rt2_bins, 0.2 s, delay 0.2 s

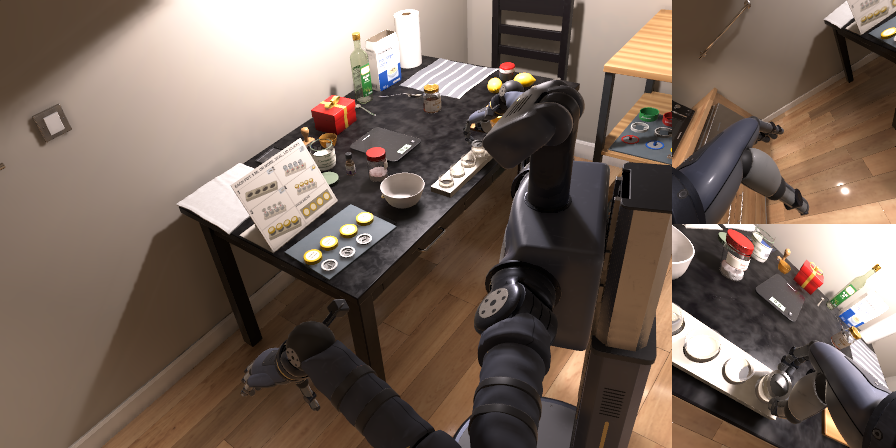R 331 -804 823, 0 0 -100, 95 -33 0, 43, tips 15 18 125, 24 76 126, 6 76 126, -10 40 64, -21 39 58. L 431 399 1029, 0 0 -100, -99 17 0, 96, tips 15 12 123, 21 -106 124, 4 -106 125, -13 -107 122, -28 -104 102. Base. Camera -2 895 1875, 38 -69 -61, -92 -37 -15

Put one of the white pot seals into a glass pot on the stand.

0 128 127 124 130 134 128 148 128 128 128 128 128 128 128 128 128 128 128 128 128 128 128 128 128 128 128 128 128 0 128 128 128 128 128 128 128 128 128 128 128 128 128 128 128 128 128 128
